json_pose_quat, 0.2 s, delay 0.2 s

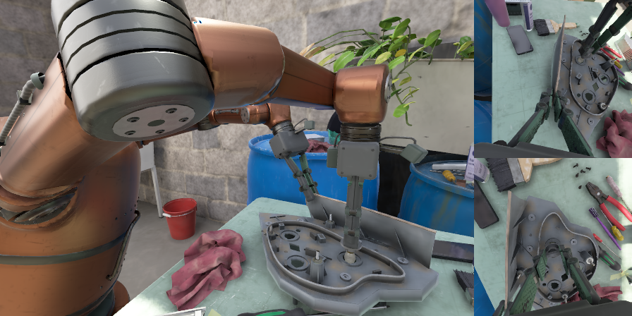R 722 -349 119, 0 0 -100, -67 -74 0, 31. L 744 -159 121, 17 -54 -82, -95 -31 1, 6. Camera 420 -703 381, 21 95 -24, 97 -23 -5
{"right": {"position": [0.722, -0.349, 0.119], "rotation": [0.001, -0.934, 0.359, 0.000], "gripper": 0.031}, "left": {"position": [0.744, -0.159, 0.121], "rotation": [0.178, 0.774, -0.558, 0.240], "gripper": 0.006}}

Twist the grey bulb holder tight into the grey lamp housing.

{"right": {"position": [0.722, -0.349, 0.107], "gripper": 0.000}, "left": {"position": [0.743, -0.159, 0.122], "rotation": [0.177, 0.772, -0.560, 0.241], "gripper": 0.000}}
